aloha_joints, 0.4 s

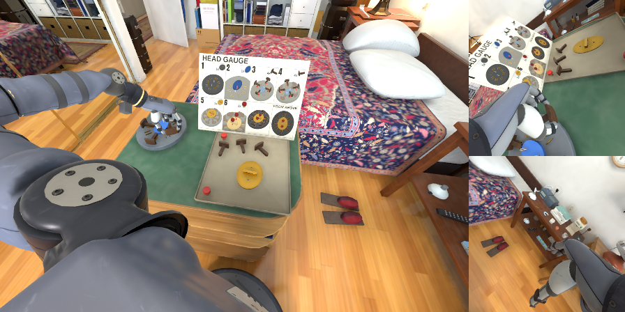R joints 113 43 -93 108 -107 103 -83, 539 -212 294, -1 0 -100, 80 -60 0, 96, tips 15 -12 123, 21 106 124, 4 106 125, -13 107 122, -28 104 102. L joints 70 112 -87 101 125 -47 -54, 346 552 103, 0 -1 -100, -89 46 0, 24, tips 15 -20 124, 16 -72 125, 7 -45 63, -10 -43 56, -22 -42 51. Torso joints 597. Base. Camera 109 49 553, 49 41 -77, 64 -77 0
[1.221, 1.952, -1.514, 1.769, 2.186, -0.828, -0.942, 0.25, 0.015, -0.020, 0.124, 0.016, -0.072, 0.125, 0.007, -0.045, 0.063, -0.010, -0.043, 0.056, -0.022, -0.042, 0.051, 1.977, 0.744, -1.629, 1.885, -1.860, 1.801, -1.457, 1.00, 0.015, -0.012, 0.123, 0.021, 0.106, 0.124, 0.004, 0.106, 0.125, -0.013, 0.107, 0.122, -0.028, 0.104, 0.102, 0.597, 0.000, 0.000, 0.000]

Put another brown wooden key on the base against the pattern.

[1.195, 1.929, -1.630, 1.697, 2.192, -0.642, -0.878, 0.09, 0.017, -0.031, 0.122, 0.017, -0.060, 0.123, 0.007, -0.044, 0.063, -0.010, -0.044, 0.055, -0.021, -0.041, 0.052, 1.977, 0.744, -1.629, 1.885, -1.860, 1.801, -1.457, 1.00, 0.015, -0.012, 0.123, 0.021, 0.106, 0.124, 0.004, 0.106, 0.125, -0.013, 0.107, 0.122, -0.028, 0.104, 0.102, 0.597, 0.000, 0.000, 0.000]
